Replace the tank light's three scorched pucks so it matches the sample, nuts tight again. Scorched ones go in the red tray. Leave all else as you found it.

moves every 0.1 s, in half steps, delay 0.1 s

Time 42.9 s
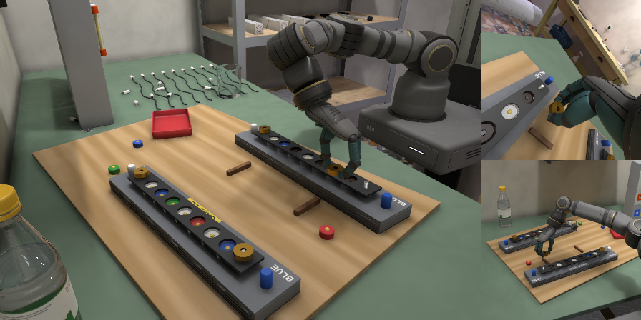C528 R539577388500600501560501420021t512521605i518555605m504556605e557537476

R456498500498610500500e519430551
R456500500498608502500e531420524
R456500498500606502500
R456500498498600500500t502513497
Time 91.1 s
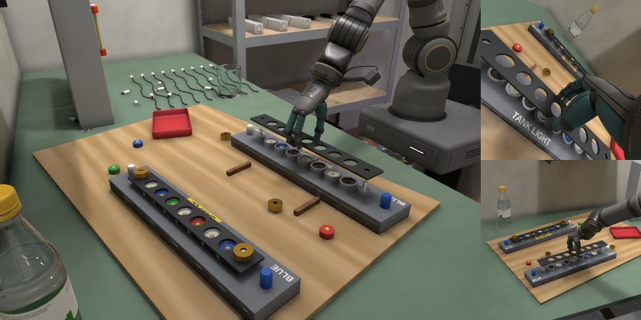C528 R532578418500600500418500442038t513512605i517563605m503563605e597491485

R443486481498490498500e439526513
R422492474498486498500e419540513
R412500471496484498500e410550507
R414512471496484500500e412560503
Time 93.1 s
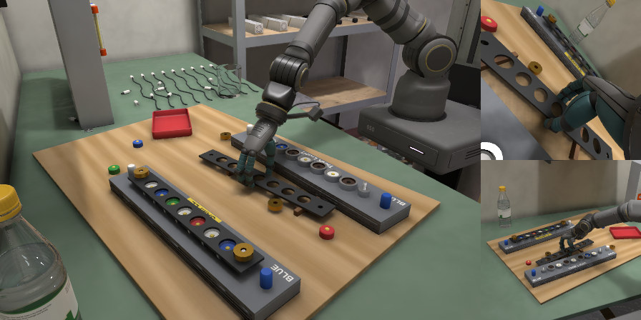C528 R507594409502600497429499430042t513510605i517564605m503564605e569511484

R500496500t500498500i500503500m500503500
R500488500t500496500i500506500m500506500
R500480502t500498500
R502464502
R508452502
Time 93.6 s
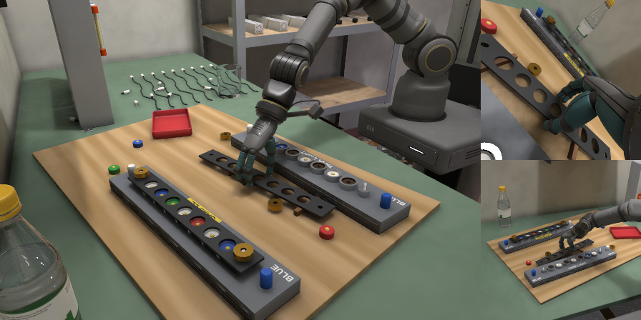C528 R507592409502600497429499430050t513507605i517570605m503570605e569511484

R526446501
R548450503502504500500
R576466504502510502500
R596482505504516502500
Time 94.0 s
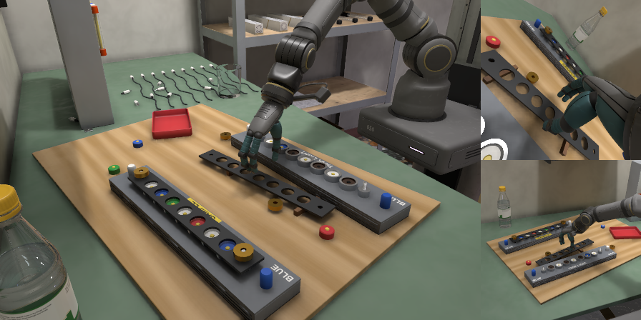C528 R511584409502600497428499430051t513507605i517571605m503571605e574505486

R607496506504520502500
R605500506504520500500
R582506505502516500500
R556512503502510500500
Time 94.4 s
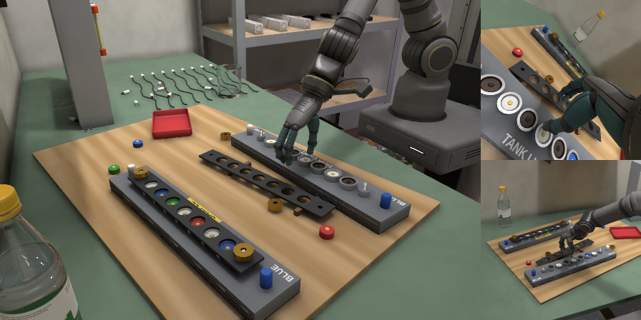C528 R529582410500600500421500439051t513507605i517571605m503571605e591494481

R528512502
hold
hold
hold
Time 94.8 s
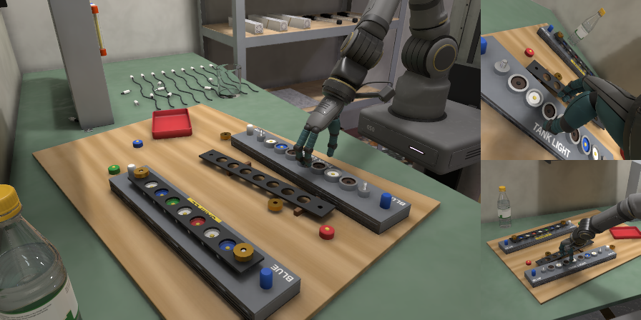C528 R537583410500600500418500442051t513507605i517571605m503571605e597492479

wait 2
R500510498t500506500i500495500m500495500
R500520498
R502526498i500495500m500495500
R502524500498500500500t500504500i500495500m500495500
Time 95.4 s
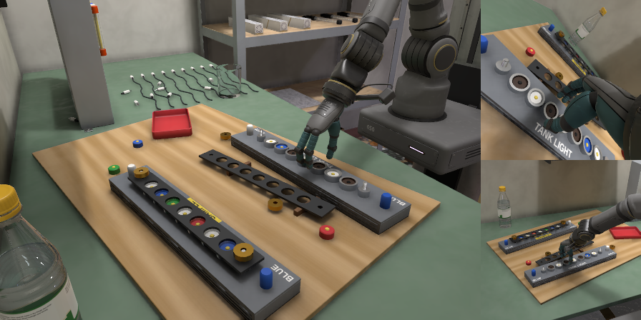C528 R537585410500600500418500442044t513511605i517568605m503568605e596493478

R500516500t500504500i500495500m500495500
Rt500504500i500495500m500495500
R498502500t500504500i500495500m500495500
Rt500504500i500495500m500495500
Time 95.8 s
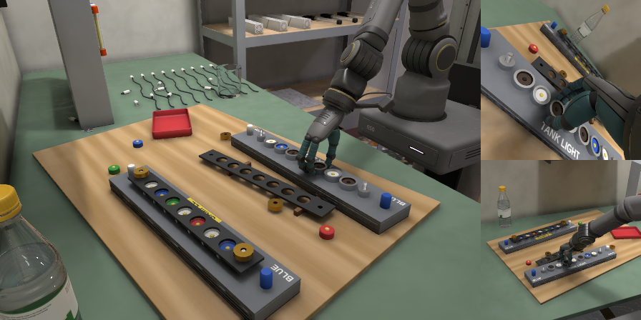C528 R537588410500600500419500442034t513515605i517562605m503562605e595493476

Rt500504500i500495500m500495500
Rt500499500i500499500
Rt500505499i500497499m501499499
Rt501511497i500494498m501498498
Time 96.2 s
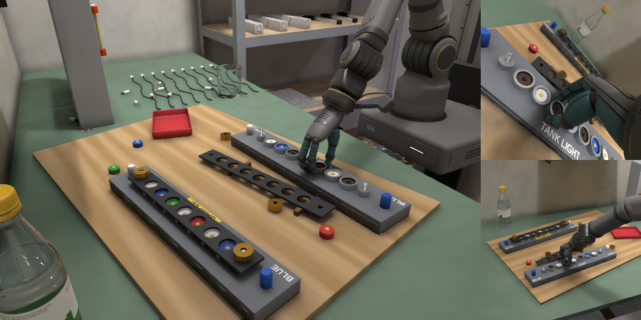C528 R537589410500600500419500442029t513516605i517558606m503558606e595493476

Rt501516496i500492498m500497498
R500498500t501514497m500496499
R500490500i500492498m500495499
R500480500
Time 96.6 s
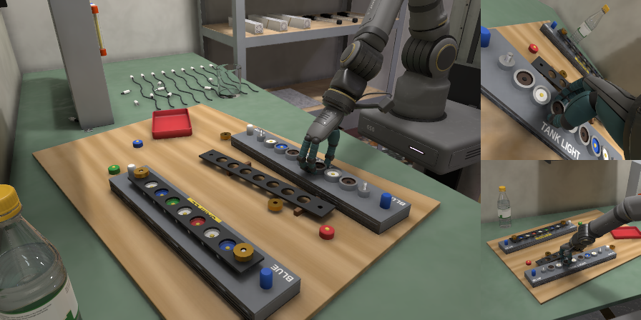C528 R537589410500600500419500442027t513519604i518558605m503559605e595493476

R502470498
R507466490
R522472467
R539480444e499504488
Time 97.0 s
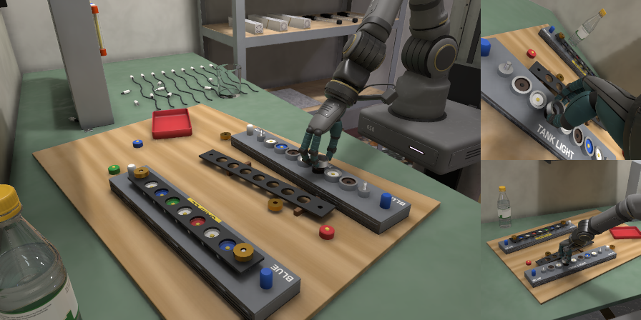C528 R538583409500600500418500442027t513519604i518558605m503558605e597492478

R550494429e495510474
R548506431
R535518450
R519522473
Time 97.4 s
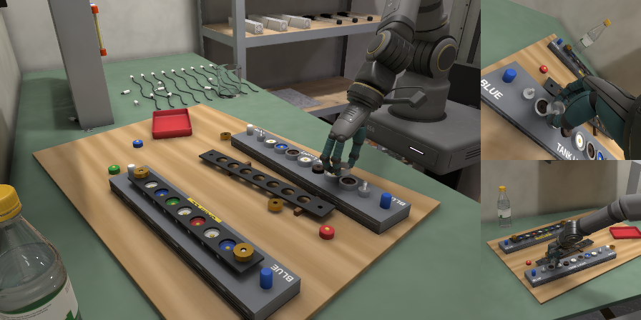C528 R547583397500600500418500442027t513519604i518558605m503558605e596493475

R506518492
hold
hold
hold
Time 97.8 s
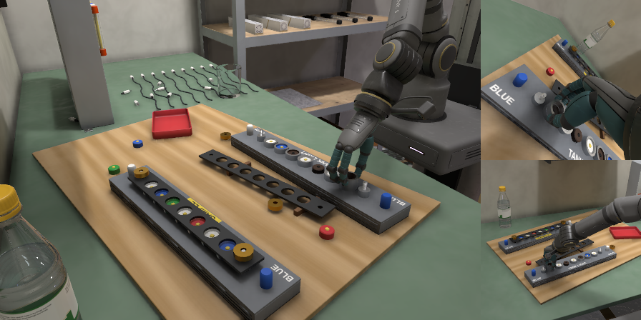C528 R548586394500600500418500442026t513519604i518558605m503558605e595495471

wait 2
R498498502t501507499i500496499m500497499
R498496502t500501500i500499500m500499500
Rt500499500i500501500m500501500
R498496500t500499500i500502500m500502500
R498490500t500498500i500503500m500503500
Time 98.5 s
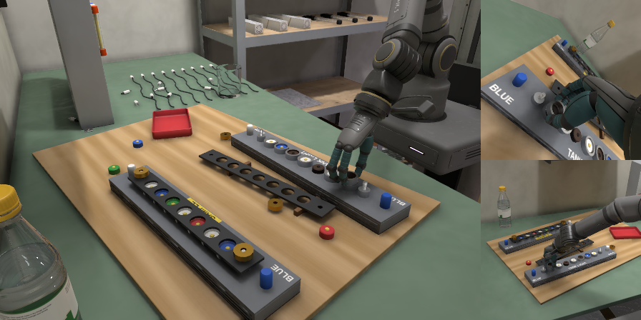C528 R548585395500600500419500442029t513517604i518558605m503559605e595495472

R498480502t500498500i500503500m500503500
R496468506t500495500i500506500m500506500
R491462515t500496500
R474464538
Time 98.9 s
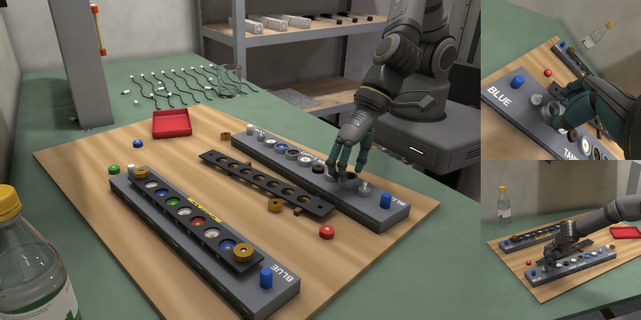C528 R548582395500600500418500442035t513515604i518562605m503563605e596494473

R459476560t500499500
R450496571
R452516567
R465534548
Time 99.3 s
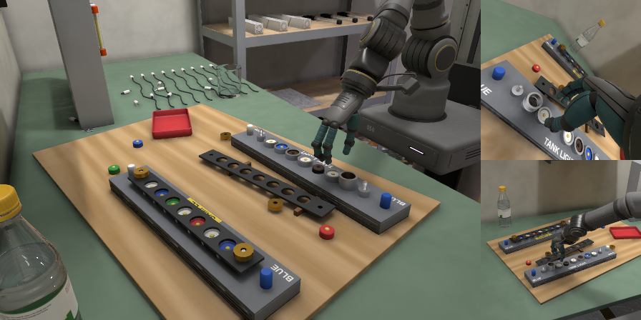C528 R542578404500600499419499442041t513512604i518566605m503566605e599492478

R479538527
R493528510
hold
hold
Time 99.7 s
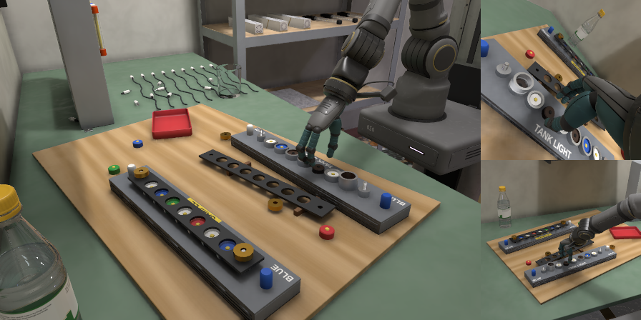C528 R537584410500600500419500442041t513512604i518566605m503566605e597492479

hold
R498510502t500503500i499497500m500497500
R498520502500498498500t500506500i499495500m500495500
R498528502i500495500m500495500
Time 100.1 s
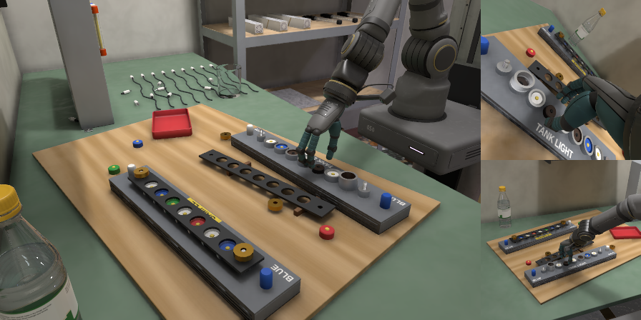C528 R537585410500600500419500442039t513513604i518564605m503565605e596492479

R498524500t500505500i500495500m500495500
R500516500t500504500i500495500m500495500
Rt500504500i500495500m500495500
Rt500504500i500495500m500495500
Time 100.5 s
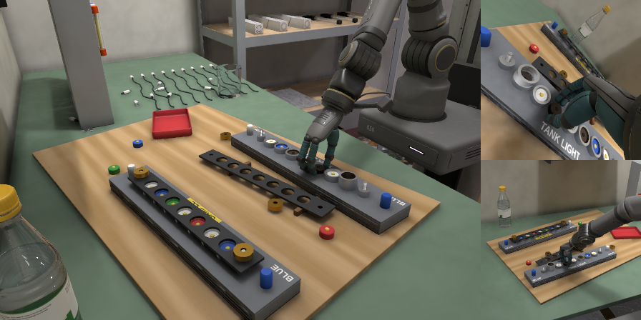C528 R537589410501600500419500441027t513519605i518558605m503559605e595494477

Rt500504500i500495500m500495500
Rt500505500i500495500m500495500
Rt500506500i500495500m500495500
Rt500502500i500499500m500499500
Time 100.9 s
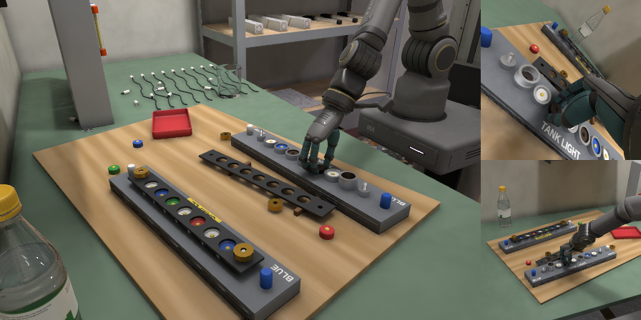C528 R538589410501600500419500441020t512521605i518553606m503554606e595494477

Rt501507498i500496499m500498499
R498504502t501512496i500493497m500497498
R498502502t501516496i499491497m500495498
R498494502t501514496
R496482502t501515496m501495498
